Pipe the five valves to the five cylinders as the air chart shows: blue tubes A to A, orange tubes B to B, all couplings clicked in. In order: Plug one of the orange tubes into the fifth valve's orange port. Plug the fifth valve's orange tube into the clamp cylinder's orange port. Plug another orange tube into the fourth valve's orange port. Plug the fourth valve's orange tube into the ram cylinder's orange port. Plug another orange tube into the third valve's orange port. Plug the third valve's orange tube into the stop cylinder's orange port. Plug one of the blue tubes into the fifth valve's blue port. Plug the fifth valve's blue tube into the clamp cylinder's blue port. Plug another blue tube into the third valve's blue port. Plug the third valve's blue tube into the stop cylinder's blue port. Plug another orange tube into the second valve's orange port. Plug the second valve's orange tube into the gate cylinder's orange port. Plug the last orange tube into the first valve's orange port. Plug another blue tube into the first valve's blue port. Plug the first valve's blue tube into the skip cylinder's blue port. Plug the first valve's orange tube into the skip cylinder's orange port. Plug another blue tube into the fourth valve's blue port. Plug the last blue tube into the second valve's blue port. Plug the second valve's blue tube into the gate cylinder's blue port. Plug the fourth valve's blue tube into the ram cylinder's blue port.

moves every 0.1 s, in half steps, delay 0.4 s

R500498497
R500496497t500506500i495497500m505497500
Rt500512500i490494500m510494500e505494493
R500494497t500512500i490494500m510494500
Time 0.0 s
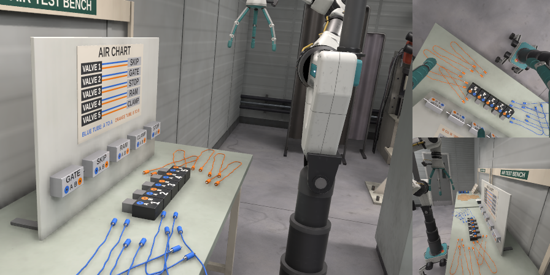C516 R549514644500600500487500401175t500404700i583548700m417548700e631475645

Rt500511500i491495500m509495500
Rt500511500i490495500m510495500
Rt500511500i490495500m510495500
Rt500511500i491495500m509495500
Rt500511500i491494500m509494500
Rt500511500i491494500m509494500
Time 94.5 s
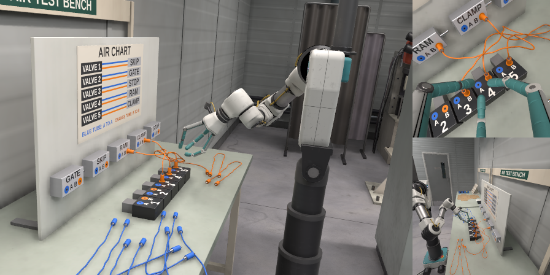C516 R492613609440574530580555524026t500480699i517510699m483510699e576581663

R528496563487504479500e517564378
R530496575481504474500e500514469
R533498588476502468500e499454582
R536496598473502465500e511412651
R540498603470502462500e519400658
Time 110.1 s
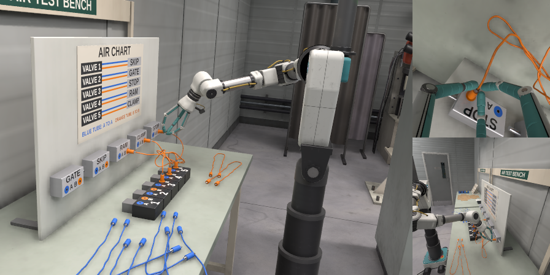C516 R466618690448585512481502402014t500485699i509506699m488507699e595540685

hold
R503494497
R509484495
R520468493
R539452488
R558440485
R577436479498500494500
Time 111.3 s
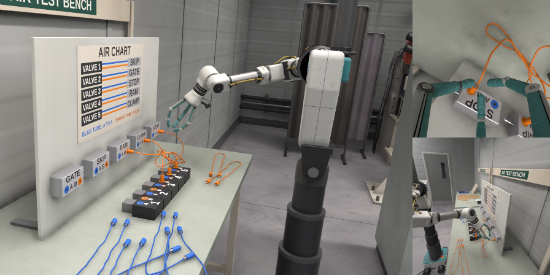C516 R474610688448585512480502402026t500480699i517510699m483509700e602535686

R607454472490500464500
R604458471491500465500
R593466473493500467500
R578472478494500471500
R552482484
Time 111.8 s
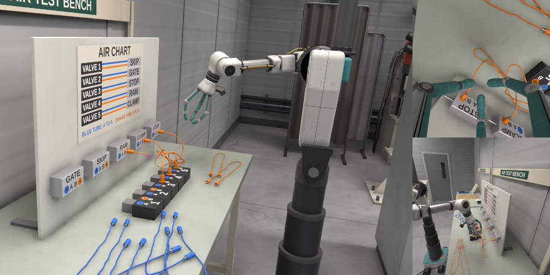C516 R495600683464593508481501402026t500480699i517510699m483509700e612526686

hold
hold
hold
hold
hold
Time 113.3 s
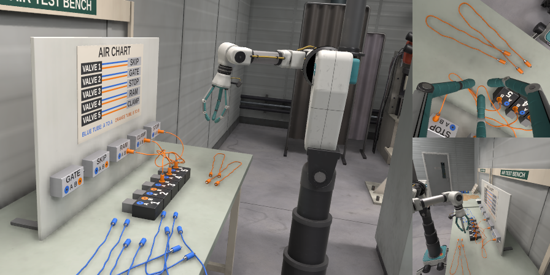C516 R517594664484599503481500402026t500480699i517510699m483509700e619523670

B488528500
B494514500
hold
hold
hold
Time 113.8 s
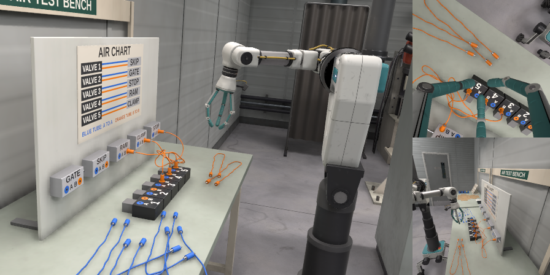C516 R520593632485599504481501402026t500480699i517510699m483509700e623522641

hold
hold
hold
hold
hold
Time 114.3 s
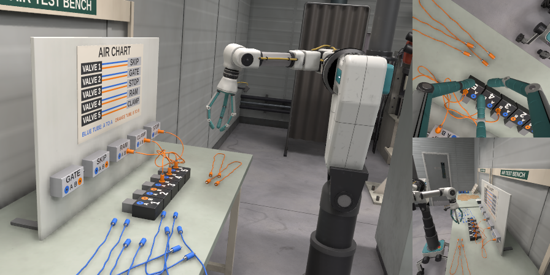C516 R521594631485599503481500402026t500480699i517510699m483509700e624522637

hold
hold
R489498478501508502500
R474498454500516503500
R455500425501526504500
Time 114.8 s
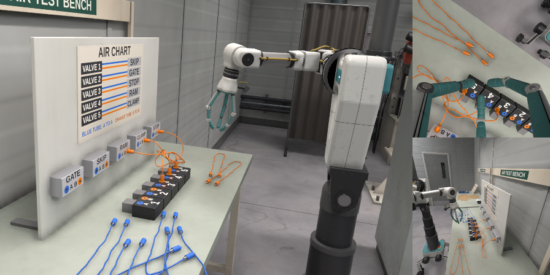C516 R521594629485599504481501402026t500480699i517510699m483509700e624522637

R442504407501534504500
R432508390500540506500
R426510379501542507500
R422512375501542507500
R421516373501542507500
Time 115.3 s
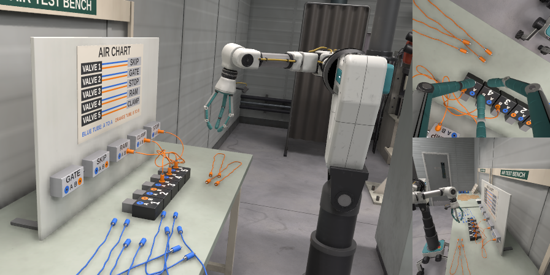C516 R518594625484599505475500403026t500480699i517510699m483509700e620524637

R421520373501542507500e366560472
R422524372501542507500
R422528372501542507500
R422530372501542507500
R422534375501544507500
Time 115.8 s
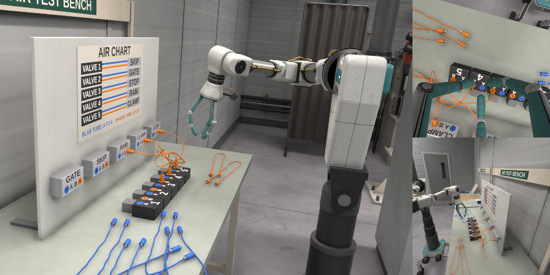C516 R504596603482598510449499414026t500480699i517510699m483509700e597536637

R422536375501544507500e376554422
R423540376501542507500e379530419
R423542376501542507500e385522414
R425544378501542507500e391508412
R426548379501542507500e395506405
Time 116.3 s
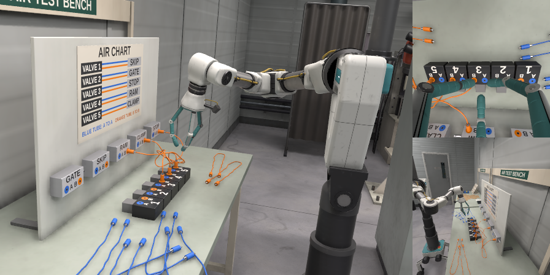C516 R488602579482597515427497432026t500480699i517510699m483509700e569549626

R424550380499542508500e403508399
R426554382499542508500
R427558384501542510500
R430562387501542507500
R436564394502542509500
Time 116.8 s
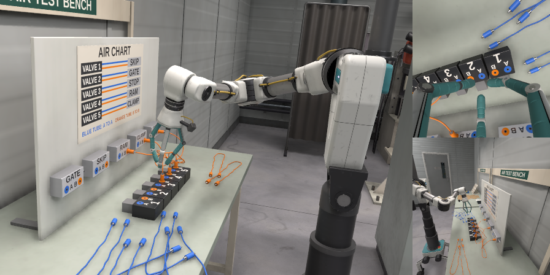C516 R473611556484596521411495456026t500480699i517510699m483509700e545553608

R441562406501540507500
R454560424501536507500
R468554444501530507500
R481538466
hold
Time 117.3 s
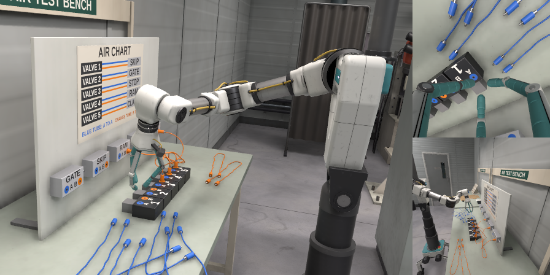C516 R458623534487596526402491483026t500480699i517510699m483509700e529559584

R498506494500504503500
hold
hold
hold
hold
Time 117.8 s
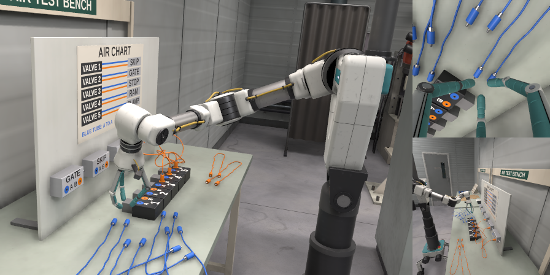C516 R451632524489595529401488502026t500480699i517510699m483509700e524563568

R503498497
R502498496
hold
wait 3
R502518496
R502536496500498500500
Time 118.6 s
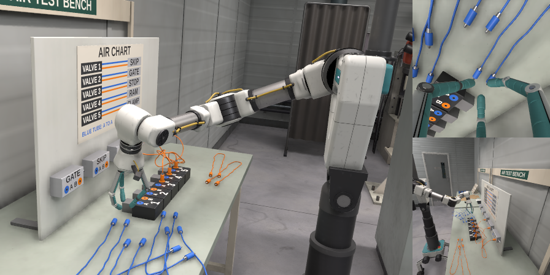C516 R451633524488595529401487503026t500480699i517510699m483509700e524564568

R503554497
R502558499e508518494
R502560499498498501500
R502560499
R503552497
R502542499501498502500
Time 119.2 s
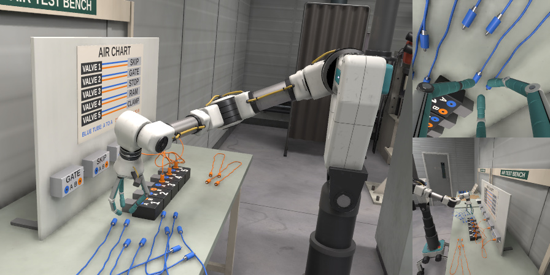C516 R451638523488595529401487502026t500480699i517510699m483509700e525566567

R503526497
hold
hold
hold
R502500499t500502500i498499500m503499500
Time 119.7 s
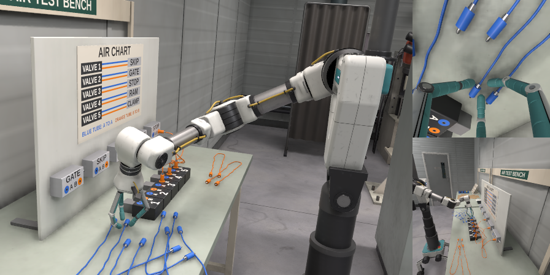C516 R451649523488595528401487501026t500480699i517510699m483509700e527569566

R502502499t500505500i496497500m505498500
hold
R502504499t500505500i497498500m504497500
Rt500504500i497498500m504497500
Rt500504501i497498501m500499500
Rt500499500
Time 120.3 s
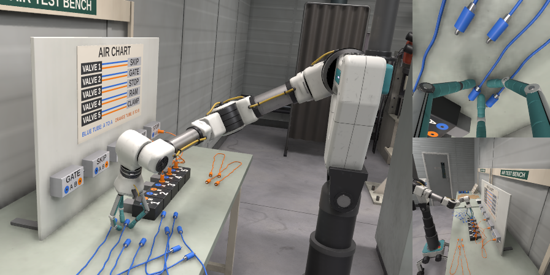C516 R451650523487595528401487501021t500483699i514509699m486508700e527570565

Ri497498500
Ri495497500
Ri496497500
Ri496497500
R502500499i495496500
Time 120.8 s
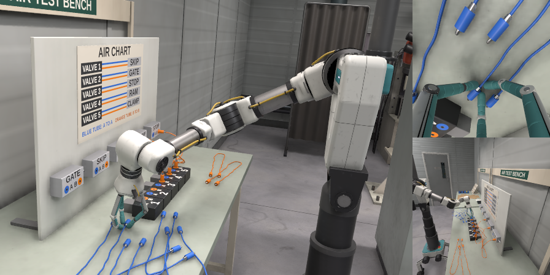C516 R451651523487595529401487501012t500488700i509506700m488508700e527570565

R502496499
R502490499i495496500
R502480499t500503499i495496497m506497498
R503468497t500510497i487492493m515492495
R502448496t500511497i487492493m514492495
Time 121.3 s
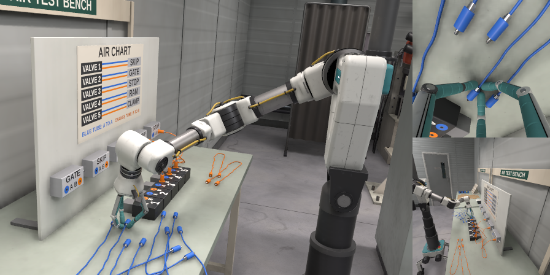C516 R451651523487595529401487500010t500487699i505504700m487507700e527570565

R502434496t500508498i490494495m509495497
R502420499t500506499i492495496m506497498e487466516
R502418499e486462517
R500436500
R503462497t500506498i491494496m507496497
